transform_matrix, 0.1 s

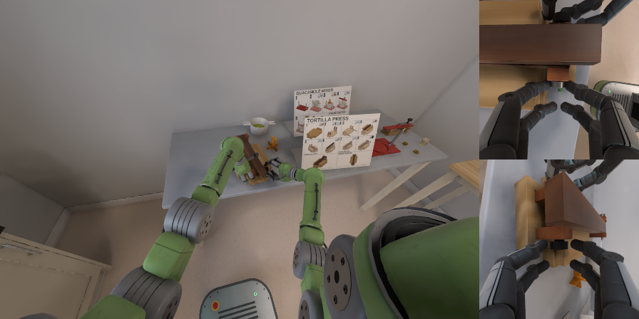R 606 -293 67, 74 40 -54, 56 7 82, 34, tips 19 -24 146, 18 25 146, -18 25 146, -18 -24 146. L 589 -163 68, 11 -30 -95, -99 -12 -7, 20, tips 19 15 143, 18 -21 146, -18 -10 142, -18 10 142. Base. Camera 111 -19 730, 66 -15 -74, -22 -98 0
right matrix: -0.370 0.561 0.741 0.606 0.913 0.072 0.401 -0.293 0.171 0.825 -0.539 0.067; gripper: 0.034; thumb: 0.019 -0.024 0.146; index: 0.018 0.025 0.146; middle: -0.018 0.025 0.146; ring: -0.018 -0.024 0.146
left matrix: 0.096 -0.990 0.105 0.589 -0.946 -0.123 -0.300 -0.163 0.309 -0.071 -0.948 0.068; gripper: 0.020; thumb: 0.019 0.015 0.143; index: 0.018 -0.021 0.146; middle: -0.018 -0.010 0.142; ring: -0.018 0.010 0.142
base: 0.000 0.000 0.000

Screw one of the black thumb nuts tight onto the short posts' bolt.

right matrix: -0.369 0.561 0.741 0.607 0.914 0.072 0.400 -0.294 0.171 0.825 -0.539 0.067
left matrix: 0.097 -0.990 0.106 0.589 -0.946 -0.124 -0.299 -0.163 0.309 -0.071 -0.948 0.068; gripper: 0.005; thumb: 0.019 0.011 0.141; index: 0.018 -0.015 0.144
